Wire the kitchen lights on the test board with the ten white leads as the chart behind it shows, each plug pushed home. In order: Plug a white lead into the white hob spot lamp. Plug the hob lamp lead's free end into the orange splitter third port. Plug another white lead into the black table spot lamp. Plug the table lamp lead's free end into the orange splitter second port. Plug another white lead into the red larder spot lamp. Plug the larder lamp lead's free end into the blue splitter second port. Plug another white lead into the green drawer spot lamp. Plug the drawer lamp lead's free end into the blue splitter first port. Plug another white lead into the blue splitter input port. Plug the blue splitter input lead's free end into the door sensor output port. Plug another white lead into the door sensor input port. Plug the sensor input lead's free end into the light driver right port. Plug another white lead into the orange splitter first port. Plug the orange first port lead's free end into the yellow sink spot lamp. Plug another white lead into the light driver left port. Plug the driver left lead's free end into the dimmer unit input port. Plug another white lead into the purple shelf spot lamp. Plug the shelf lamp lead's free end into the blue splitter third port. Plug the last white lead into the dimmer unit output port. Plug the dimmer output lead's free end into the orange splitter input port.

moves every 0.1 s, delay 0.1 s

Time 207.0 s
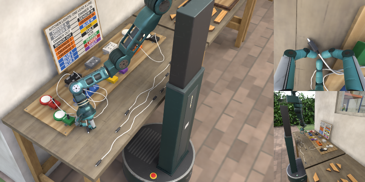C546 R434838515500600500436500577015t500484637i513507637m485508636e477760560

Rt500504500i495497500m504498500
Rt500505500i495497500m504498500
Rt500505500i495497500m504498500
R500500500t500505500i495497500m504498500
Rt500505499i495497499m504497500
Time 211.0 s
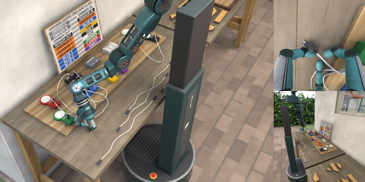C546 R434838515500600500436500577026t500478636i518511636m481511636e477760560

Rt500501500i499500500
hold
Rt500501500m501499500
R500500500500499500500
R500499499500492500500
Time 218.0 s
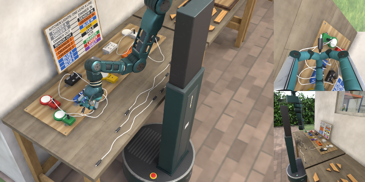C546 R432804522448585493430462560000t500495635i506504636m495503635e500774571

R494450530496495530500
R493450531501493532500
R493455530507493532500
R494459527514493530500
R495465523519493526500
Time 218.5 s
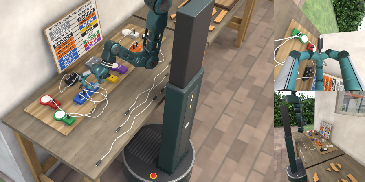C546 R428777538412545482454431555000t500495635i506504636m495503635e517779583

R495470519524494523500i472484465
R495475516527495520500
R497479513529496517500
R497481512531498514500
R497483511532499512500
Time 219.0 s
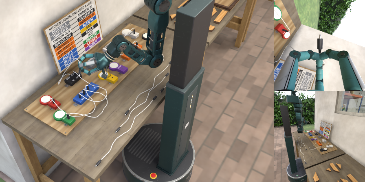C546 R426760548402513483484402512000t500495635i506503635m495503636e522779586

R497484510533500510500
R498486509533501507500
R498487508533503505500
R498487508534504503500
R498487508533505501500
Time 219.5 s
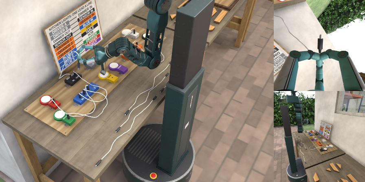C546 R425752554401506488500412452000t500495635i506503635m495503636e518779582

R497488509533506498500
R497488510533507496500
R497487510532509493500
R497488512531511491500
R497487515530512489500
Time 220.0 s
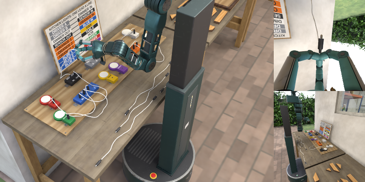C546 R423745559401514506489457410000t500495636i506503635m495503636e510777573

R496490522526513487500
R495495535521514484500
R494505544513511484500
R495521549500505487500
R498535549490499491500
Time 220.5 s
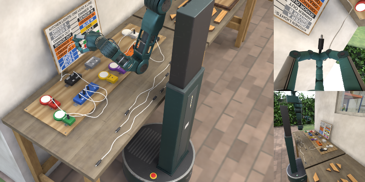C546 R421743575412531536463505407000t500495636i506503635m495503636e500773567

R500542546486495493500
R500545542485494493500
R500546540487495492500
R500547539489495490500
R499548539490496489500
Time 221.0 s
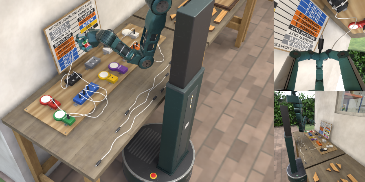C546 R420765599417551521470490405000t500495636i506503635m495503636e510778583

R498547540491497488500
R498547540491497487500
R498547540491497486500
R498547540492497485500
R498547540493496486500
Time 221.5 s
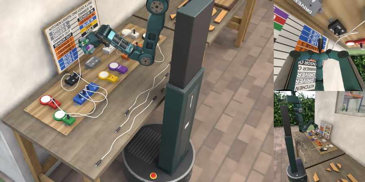C546 R420792621430571505473479406000t500495636i506503635m495503636e512778589

R498545537495494491500
R498538531497493495500
R499526522499494499500
R500515512500496500500
R500506504
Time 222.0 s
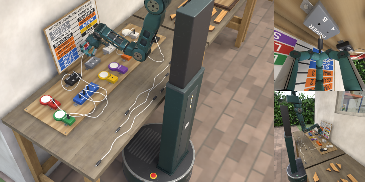C546 R419814638442581491480475405000t500495636i506503635m495503636e506777597

hold
hold
R500500500
hold
R503502500500499499500
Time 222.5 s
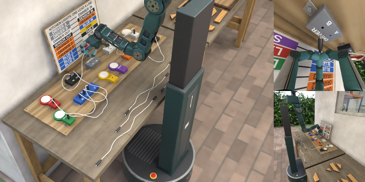C546 R419815639442581490481475405000t500495636i506503635m495503636e506777597

R505505500500499497500
R507507500501500496500
R506507500501500496500
R503506499
R498505499
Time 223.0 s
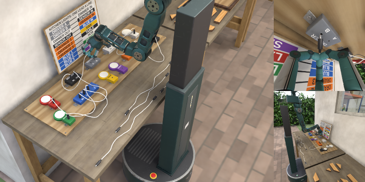C546 R422819639447584491480477405000t500495636i506503635m495503636e506777597

R495505499
R494505499
R497503499501500498500
R500502500501500496500
R503501501501500494500
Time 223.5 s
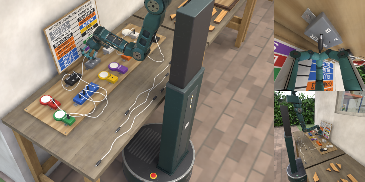C546 R420821639448585491480478404000t500495636i506503635m495503636e505776597

R505500501501500492500
R505500501501500490500
R506501501502500489500
R507501501502500488500
R507501501502500487500
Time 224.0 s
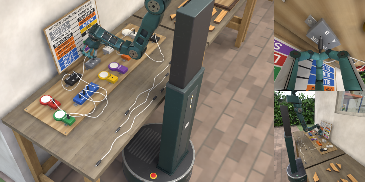C546 R422820640463593494477485404000t500495635i506503635m495503636e499775599

R508502501502500487500
R508503501502500487500
R509503501502500487500
R509504501501500487500
R509506501501500487500
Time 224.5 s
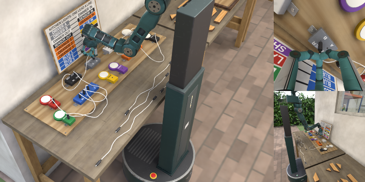C546 R427820640487599498474495403000t500495635i506503635m495503636e490771600

R508506501502500488500
R507507500501500492500
R505507500500500496500
R503508499
R502508499
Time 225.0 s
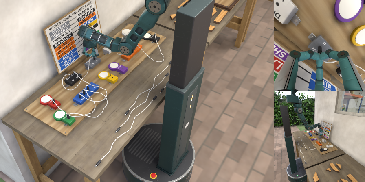C546 R429821641500600500474500403000t500495635i506503635m495503636e487769601

R501512500
R501517500
R501516500
Ri472484466
Ri472484467
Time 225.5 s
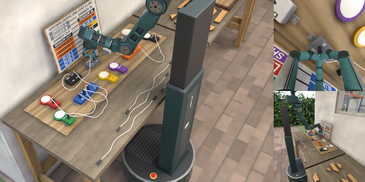C546 R429823641499600501474501403000t500495635i506503635m495503635e486769601

hold
Rt500522479
R502509500t500517484i477487475m523487474
R500501500t500502495i492496492m507496491
R500499500t500488501i508505500m491505500
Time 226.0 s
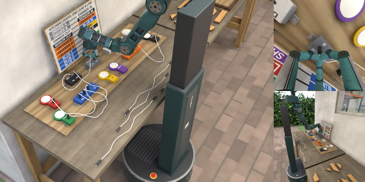C546 R429823641500600500474500403000t500494635i506503635m495503635e486769601

Rt500485502i512507502m487507501
Rt500485503i514508504m486508503
R502499500t500493501i512507504m491505502
R502491501t500499500i505503502m497502501
R503481501i499500500m501500500
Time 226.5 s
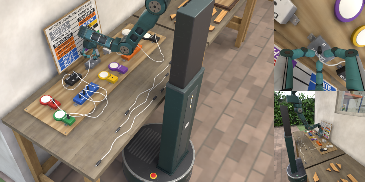C546 R429822641500600500474500403028t500478637i520511637m481511636e486769601

R517478503499495500500
R534480506499490501500t500501500
R546487508499486501500
R551495509498485500500
R551500509498485500500
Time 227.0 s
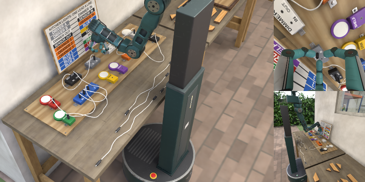C546 R445813643499600498490498401024t500480637i518510636m482510636e498774599

R549501509498485500500
R547501508498485500500
R544500507499487500500
R534500505499490500500
R522500504499493500500
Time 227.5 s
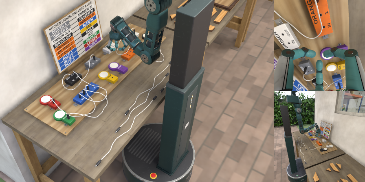C546 R470813648499600495516495401024t500480637i518510636m482510636e518779592

R510501503
R503501501500499499500
hold
hold
B498500503
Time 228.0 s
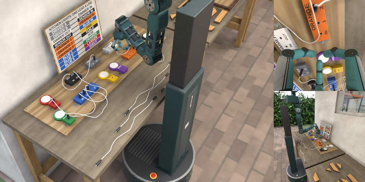C546 R475813649500600494521494402024t500480637i518510636m482510636e521779590

B489500516
B476499535
R502499497 B466498552
R503498495 B464498556
B470498546
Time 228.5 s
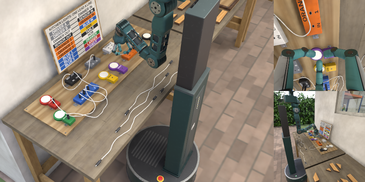C546 R476813636501600494530494405024t500480637i518510636m482510636e527779584

R500500501 B483499529
B494499507
R495503506 B496499486
B492500469
B487500456
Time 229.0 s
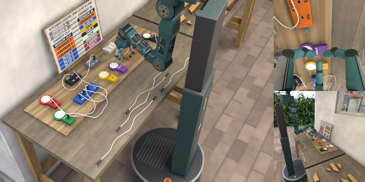C546 R480813629501600494535494406024t500480637i518510636m482510636e534779578

B483500445
R505498498 B479501437
B477501431
B477501428
R498501501 B477501428
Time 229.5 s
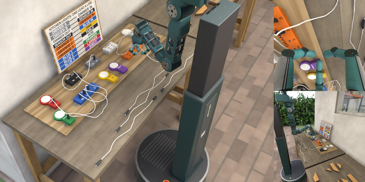C546 R506813638499600494513494401024t500480637i518510636m482510636e545779577

B478501429
B479501436
B482501444
B486500456
B490500469
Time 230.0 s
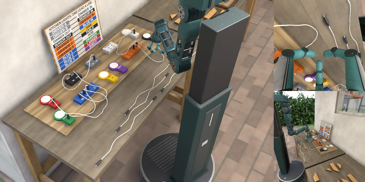C546 R534813642498600494488494401024t500480637i518510636m482510636e558779573

B495500484
R498500500
hold
hold
hold
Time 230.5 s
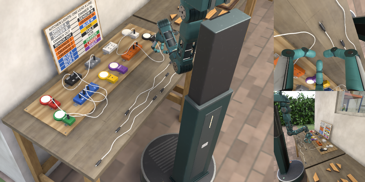C546 R538813642498600494484494401024t500480637i518510636m482510636e561779572

R500500500
hold
hold
R507504496501498500500
R514510492502496499500
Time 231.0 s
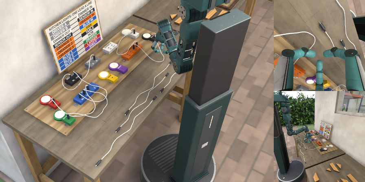C546 R539813642498600495485494401024t500480637i518510636m482510636e561779572

R519517489503494499500
R520522489504493499500
R515520492503495499500
R508514495502497499500
R503507498
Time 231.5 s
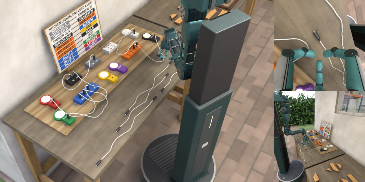C546 R547822637500600499494499400024t500480637i518510636m482510636e565779559

R501502500
hold
hold
R502510501
R504520502500499500500
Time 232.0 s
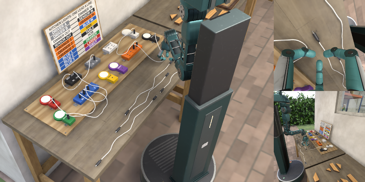C546 R548824637500600500495500400024t500480637i518510636m482510636e565779558

R505527503
R504528503
R503522501
R501513500
hold
